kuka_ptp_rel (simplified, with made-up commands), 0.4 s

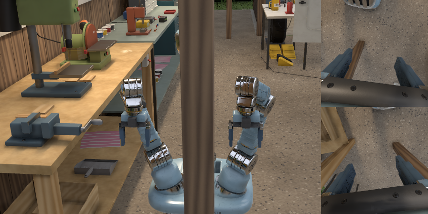R joints -25 5 -2 73 -21 105 17, 415 -221 916, 7 0 -100, 0 100 0, 90. L joints -27 12 -3 61 -19 114 17, 425 203 933, 0 0 -100, 0 100 0, 94. Torso joints 234. Camera 1903 157 1636, -92 -17 -35, -16 99 -4

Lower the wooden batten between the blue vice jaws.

R: PTP_REL {A1 1.04, A2 -15.43, A3 -0.98, A4 5.02, A5 -5.09, A6 -8.53, A7 -7.11}
R: GRIP(84.0)
L: PTP_REL {A1 0.03, A2 0.07, A3 -0.01, A4 -0.07, A5 0.01, A6 0.01, A7 -0.04}
